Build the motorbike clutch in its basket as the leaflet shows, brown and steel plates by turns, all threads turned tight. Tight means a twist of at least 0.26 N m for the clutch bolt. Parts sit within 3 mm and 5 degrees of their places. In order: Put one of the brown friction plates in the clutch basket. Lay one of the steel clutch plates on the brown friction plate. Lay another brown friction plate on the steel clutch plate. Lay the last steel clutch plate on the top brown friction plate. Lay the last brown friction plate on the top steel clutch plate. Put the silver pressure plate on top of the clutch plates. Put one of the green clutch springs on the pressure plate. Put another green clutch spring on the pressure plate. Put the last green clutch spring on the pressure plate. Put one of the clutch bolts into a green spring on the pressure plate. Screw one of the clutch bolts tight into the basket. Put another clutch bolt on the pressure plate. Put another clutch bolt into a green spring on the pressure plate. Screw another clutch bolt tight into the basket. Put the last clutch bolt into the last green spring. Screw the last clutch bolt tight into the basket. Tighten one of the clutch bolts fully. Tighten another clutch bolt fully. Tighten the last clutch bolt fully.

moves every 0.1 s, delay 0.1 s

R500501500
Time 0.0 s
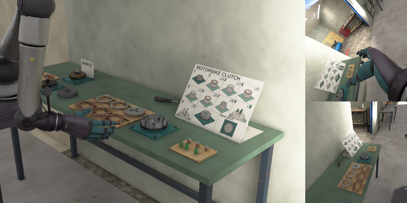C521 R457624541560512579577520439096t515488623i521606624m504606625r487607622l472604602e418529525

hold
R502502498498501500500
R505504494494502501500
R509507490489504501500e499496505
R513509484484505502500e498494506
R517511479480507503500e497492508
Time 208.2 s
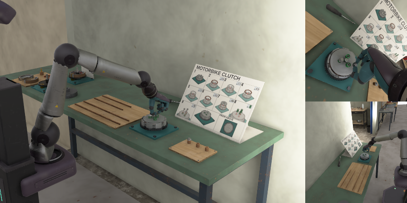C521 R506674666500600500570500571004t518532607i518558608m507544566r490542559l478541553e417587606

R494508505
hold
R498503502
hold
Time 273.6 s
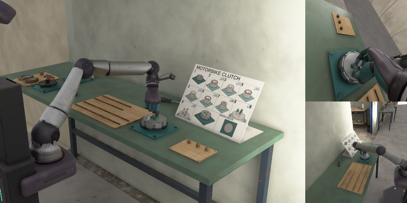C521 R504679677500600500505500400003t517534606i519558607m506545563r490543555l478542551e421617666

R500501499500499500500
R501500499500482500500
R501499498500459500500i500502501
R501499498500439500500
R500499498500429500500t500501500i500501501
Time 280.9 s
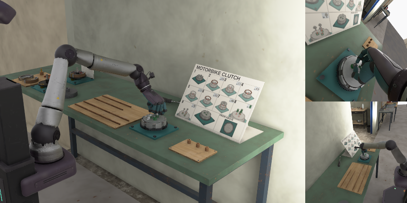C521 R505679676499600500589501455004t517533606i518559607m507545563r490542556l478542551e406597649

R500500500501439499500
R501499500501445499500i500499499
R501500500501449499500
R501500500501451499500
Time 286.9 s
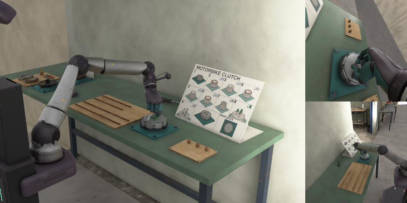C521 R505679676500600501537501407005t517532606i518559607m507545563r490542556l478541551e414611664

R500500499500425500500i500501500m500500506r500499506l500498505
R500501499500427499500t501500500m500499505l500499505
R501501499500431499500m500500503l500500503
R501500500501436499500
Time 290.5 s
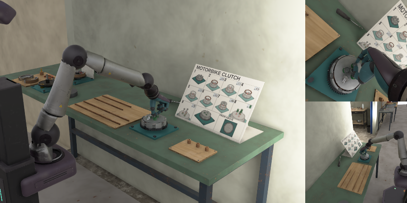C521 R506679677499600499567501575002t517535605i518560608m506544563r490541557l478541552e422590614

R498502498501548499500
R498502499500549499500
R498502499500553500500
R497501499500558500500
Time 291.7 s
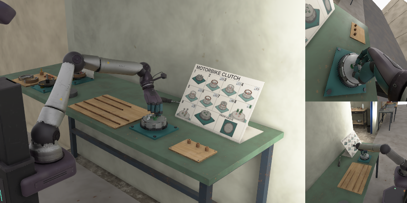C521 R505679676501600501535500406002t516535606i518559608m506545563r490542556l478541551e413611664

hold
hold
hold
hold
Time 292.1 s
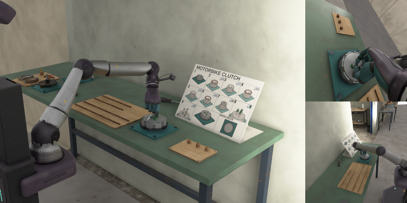C521 R504679676500600499505499400002t516535606i518559608m506545563r490542556l478541551e421618667

Rt502505498i501494497
Rt500501499i500498499
R501501500501494500500t500498500i500502500
R501500499501474500500
R501499499501453500500i500501500
R500499498500438500500
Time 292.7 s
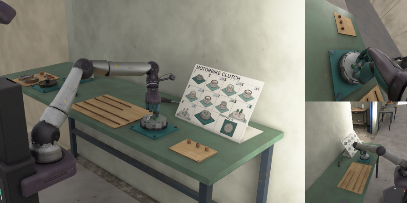C521 R505680677500600500512500401004t515533605i518560608m506545563r490542556l478541551e420617666

R500499498500432499500t501501500m500499503r500499502l500499502
R500500498500430499500m500500506r500497503l500499504
R500500499500429499500m500500506
R500501499500429499500t501501500m500500504r500500502l501499502
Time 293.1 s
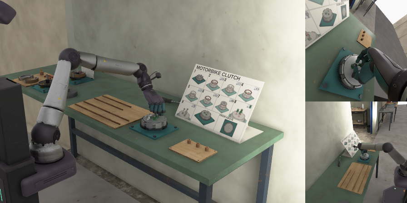C521 R505679676499600500573501432004t516533606i518561608m506544566r490541558l478540553e407602656

R501501499500431499500r500500501l501500501
R501500499501438499500r500501501l501500501
R501500499501444499500r500500501l500500501
R501500499501449499500t499499501
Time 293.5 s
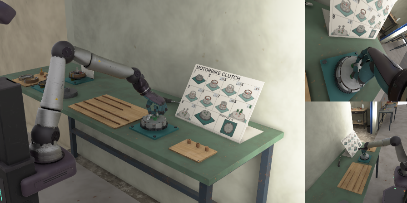C521 R505679676498600500600502502003t518534606i518561608m506544570r490540560l479540555e407591636

R501501498501451499500t498499501r500501501
R501501499501451499500
R501500499501449499500t498499501
R501500501501445499500
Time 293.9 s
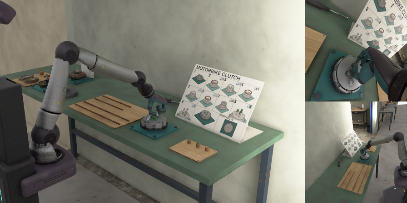C521 R506679676499600499584502555004t517534606i518562608m506544570r490541561l478540556e416589621

R501500501502441500500t499498501i500499499
R501501501502436500500
R501501501502438501500t501504500m500500505r500499505l501499503
R501501500502455501500
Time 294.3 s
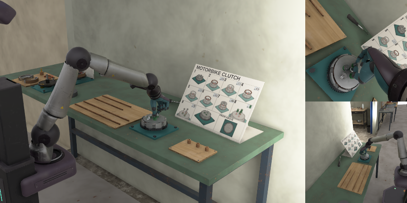C521 R506679677500600498535502594004t516533606i518561608m506544570r490541561l478540556e430593610

R501501499502475501500
Rt501500499i500497499m500500501r500501500
Rt501503497i501494497m500500497r500500498l500501498
Rt501506496i502490495r500500497l500500497
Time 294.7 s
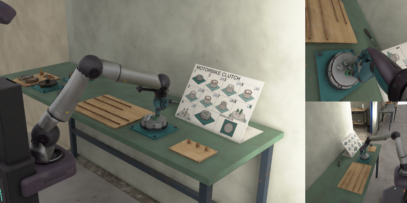C521 R506679677500600500497500600002t517536606i518562608m506543574r490540566l479539559e440599606

R499501499500505500500m500500497r500500497
R499501498500525500500t501507497m500500497r500500497l501500498
R499501498500547500500m500500497r500500497l501501498
R499501497500560500500m500500497r500500497l501501498
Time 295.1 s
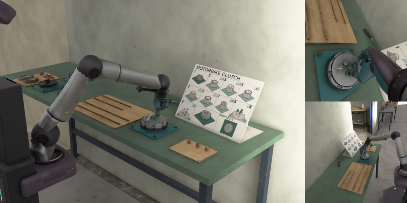C521 R506679677500600500503500600001t517536605i518561608m506543570r490540562l479539556e438598607

R498502497500563500500m500500497r500500497l500500498
R498502497500559500500m500500497r500500497l500500498
R498502498500554499500
R498502498500550499500m500500497r499501498l500501498
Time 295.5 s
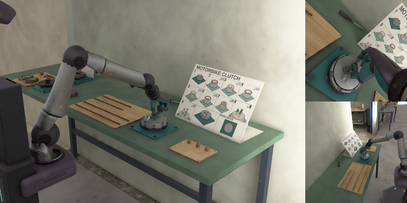C521 R506680676499600499564501577001t518536605i518561607m506544566r491540559l479540553e423590614

R498502499500549499500
R498502499500550499500
R498502499500551499500m500501499r500501499l500501499
R498502500500556499500
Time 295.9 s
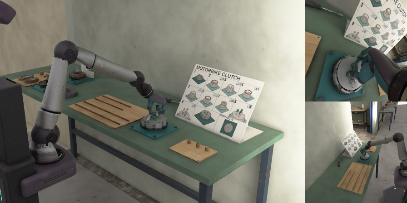C521 R506680676499600500595501532001t517536605i518560607m506544564r490541557l479541552e411589627

R498502501500563499500
R498502502499558498500r500502499
R498501502499539498500
R499501502499520498500
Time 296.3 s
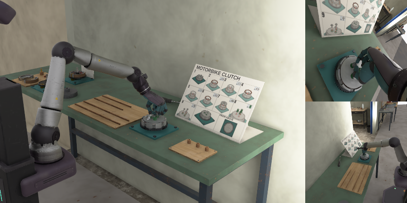C521 R505680675498600501595502469001t515536605i518559607m506544563r490542556l478542551e405594644

hold
hold
hold
Rt503506497i501494497
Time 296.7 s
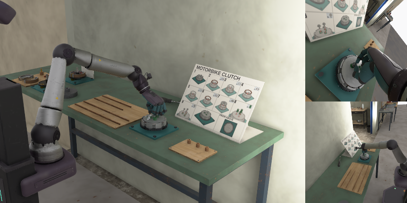C521 R505680675500600500589500453001t515536605i518559607m506544563r490543556l478542551e404597649

Rt501502499i500498499
R500501502500496500500t500499500i500501500
R501500502500478500500
R501500501500458501500
R501499499500445501500
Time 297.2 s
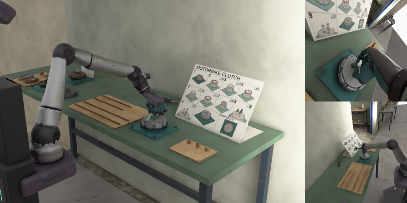C521 R505680676500600500593500464003t515535605i518561607m506544563r490543556l478542551e404596648

R501499499500442500500
R501499499501445499500
R501500499501448499500
R501501499501450499500
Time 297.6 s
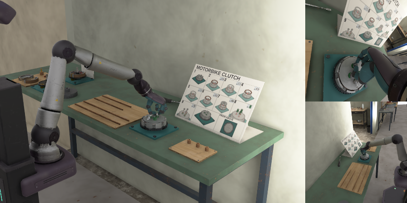C521 R505679676498600499597502525003t516535605i518560607m506544563r490543556l478542551e409590632

R501500500501450499500
R501500501501448499500
R501500501502446500500
R501500502502441500500
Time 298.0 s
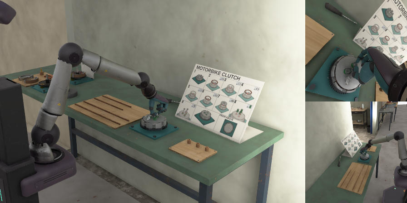C521 R506679676500600498569501573003t515535605i518560607m506544563r490543556l478542551e419589617

R500500502502436501500
R500500502502432501500i500500501
R500500501502430501500
R499500500501429501500
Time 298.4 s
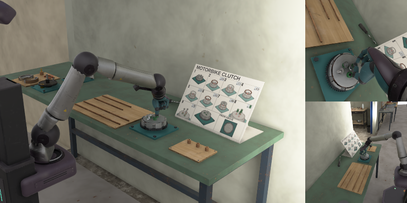C521 R506679677500600499505501600003t515534605i518560607m506544563r490543556l478542551e435596607

R499500500501429501500
R498502500500429501500t501499501m500499505r500498504l500499504
R498503500500432501500t502504501i500495500m500499511r500497510l501497509
R498504499499450501500
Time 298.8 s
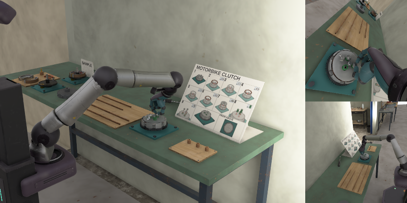C521 R506679678501600500433500574003t516534606i518560608m506544566r490542558l478541553e453611610

R499502499499471501500i500498500
Rt501500499i500499499
Rt501503497i501495497m500500498r500501498l500501498
R499503499t501506495i502491495m500500497r500500497l501500497
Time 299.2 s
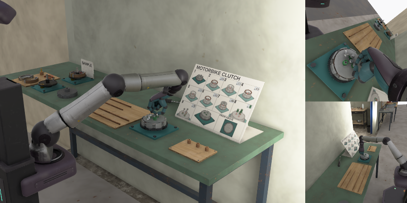C521 R506679678500600501412500547000t517536606i518559608m506543574r490540566l479539560e460621618

R499502499499502500500t501507496m500500497l501500497
R500502498500521500500t501508496i502491495m500500497r500500497l501500497
R500502498500543500500m500500497r500500497
R500502498500562500500m500500497l500500498e464451466
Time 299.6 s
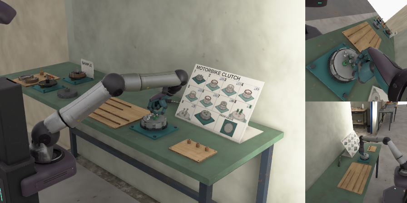C521 R506679678500600500416500555000t517537605i519558607m506543570r490540562l479539556e460621617

R500503497500571501500m500500497r500500497l500500498
R500503497500574501500
R500503497500575501500m500500497r500501497l500501498
R500503497500575500500
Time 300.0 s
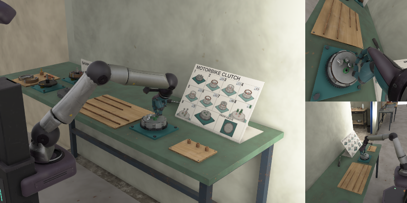C521 R506679677500600500476500597000t517536605i519558607m506543566r491540559l479539554e447605607

R499504497500575500500
R499504497500569499500m500501498r499501499l500501499
R499504497501562499500
R499504497501556499500
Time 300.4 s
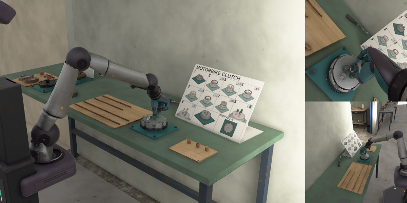C521 R506680677499600499553501585000t516536605i519557607m506544564r490541557l479540552e428592610

R498504498501552500500t503508497m500501499r500501499l500501499
R498504499501550500500
R498504500500549500500
R498504500500552500500
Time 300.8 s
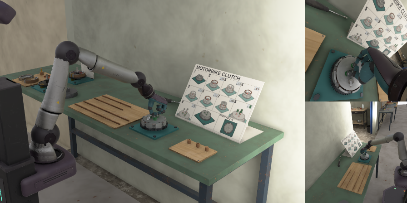C521 R506680676499600500591501542000t515536605i520557606m506545562r490542556l478542551e415589622

R498504500499557499500
R498503500499550498500
R498503501499534498500t506508497i500493497r500501500
hold
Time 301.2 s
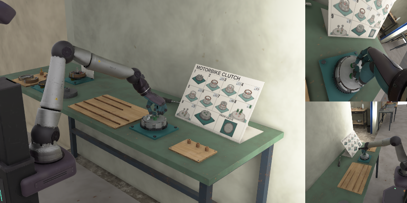C521 R506680675499600500599501488000t513537605i519556606m506545562r490542556l478542551e406592639

hold
hold
hold
R500508503500501499500t506510495i501493496m500500501
R500512503500503499500t507515491i503488493
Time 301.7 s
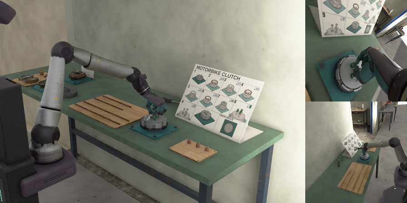C521 R505680675499600500598501479000t514537605i519555607m506545562r490543556l478542551e405593642

R499513503500516499500
R499513503500530500500t506517490i503485491
R499513504499542500500
R498512505499547500500t507516491
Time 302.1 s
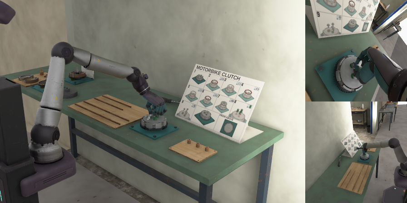C521 R505680675500600501594501467000t513538605i519554606m506545563r490543556l478542551e405595646

R497511506499548499500t506512495i502488494
R498510507499549499500t507511496m500500499
R498510507499549500500
R498509508499547501500t508511495i502488494
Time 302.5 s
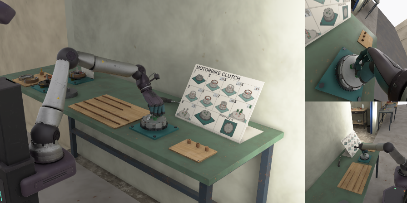C521 R505680674500600501565500424000t511544601i520551604m506545563r490543556l478542551e407604659

R498509508500534501500i502489496
R499508508
R499504507t509509496
R499500507t507509496
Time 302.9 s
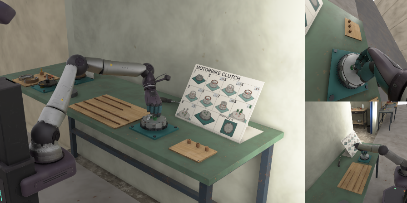C521 R505681674500600500528500404000t510547601i520550603m506545562r490543556l478542551e415613665

R499499507t506504498i501494498m500500502r500499502l500499501
R499498507t507493503i499505502m500499507r500499504l500499503
R499494507t503486504i498512503m500499510r500497507l501497506
R500489506t506483505i498512503m500499508r500498507l501498507
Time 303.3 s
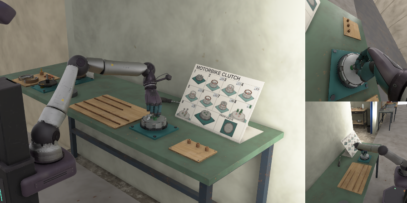C521 R505680675500600500526500404000t510547602i520551605m506545565r490542558l478541552e415614665

R501485503t507484505m500500505r500499505
R502482502t508488503r500500502
R500486499t503498500i500501500m500500502r500500502l500500501
R499492499t500502499
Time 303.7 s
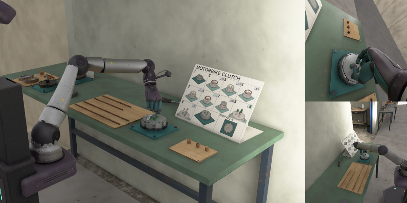C521 R505676677500600500527500404010t517529607i518562608m506544573r490540565l479539559e415613665

hold
hold
Rt500501500
hold
hold
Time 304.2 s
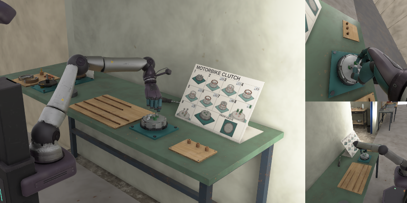C521 R505673676500600500527500404007t517531607i518563608m507544574r490540566l478539559e415613665

R497501497499499502500t500499500i500502500
R494501495498497504500
R489502492496493508500
R485503489495490512500t500499500
R481503486494487515500
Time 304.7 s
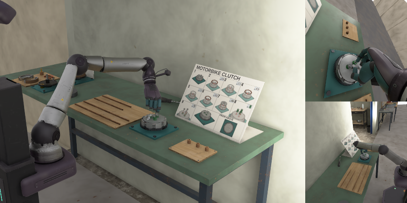C521 R502674675494600497531499405009t517530606i518565608m506544574r490540566l478539559e415612664

R480503484493486517500
R479503484493486517500
R480503485493487516500
R483503488494490514500
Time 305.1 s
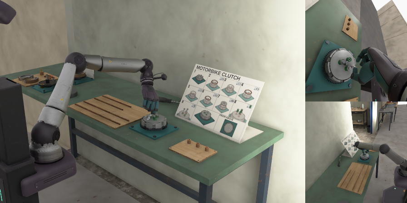C521 R496674670478597488545499411010t517529606i518565608m506544574r490540566l478539559e413610662

R487503491495492510500
hold
hold
hold
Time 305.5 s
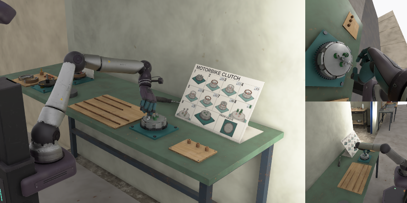C521 R491675667469593480553500415010t517529606i518565608m506544574r490540566l478539559e412608661

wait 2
R501505499500501501500
R501510499500502501500
R502514499500503501500
R502515499
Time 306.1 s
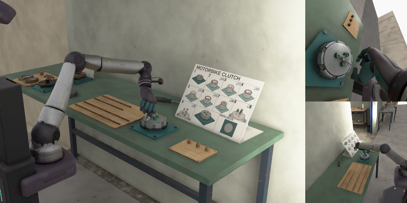C521 R491676667468593480552500415010t517529606i518565608m506544574r490540566l478539559e413609662

R501513500
R501510500
hold
R500503499
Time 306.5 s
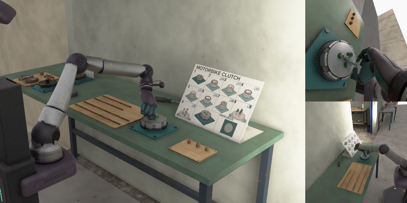C521 R492680667467592481551500414010t517529606i518565608m506544574r490540566l478539559e415611663

hold
Rt500505500i500495500
hold
Ri500495500
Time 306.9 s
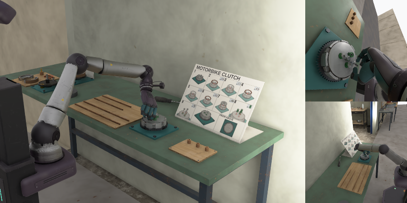C521 R492681667467592481551500414009t517530606i518564608m506544574r490540566l478539559e415611663

Ri501495500
Rt500501500i501495500
Rt500501500i501495500
Rt500502500i500495500
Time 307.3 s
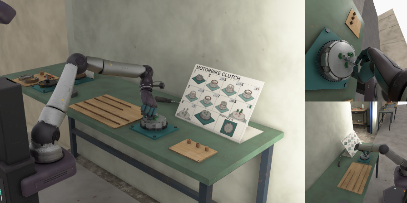C521 R492680667467592481551500414001t517535607i519557608m507544574r490540566l478539559e415611663

Rt500503500i500495500
Rt500499500i500499500
Rt501501498i501498498m500500499r500500499
Rt501504497i501496497m500500497r500500497l501501498
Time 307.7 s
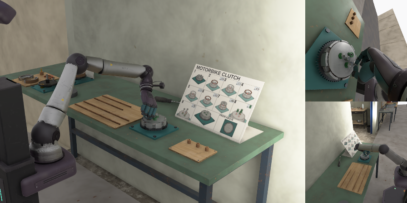C521 R492680667467592481551500414000t517536607i519553609m507544574r490540566l478539559e415611663

hold
Rt500505498i500496498m500500497r500500497l501501497
Rm500500497r500500497
Rm500500497r500500497l500500498
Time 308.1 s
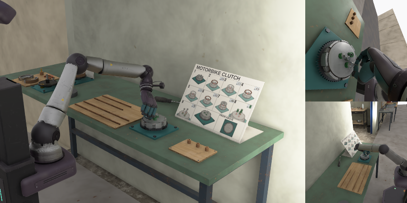C521 R492680667467592481551500414000t518536606i519552607m507544571r490540563l479540557e415611663

Ri501496498m500500497r500500497l500500498
hold
Rm500500497r500501497l500501498
hold
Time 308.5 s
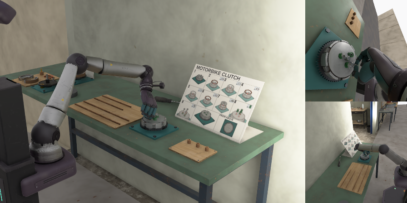C521 R492680667467592481551500414000t517536606i519552608m507544568r490540560l479540554e415611663

Rm500500497r500501498l500501498
R500499499
R499497499m500501498r499501498l500501498
R499494499
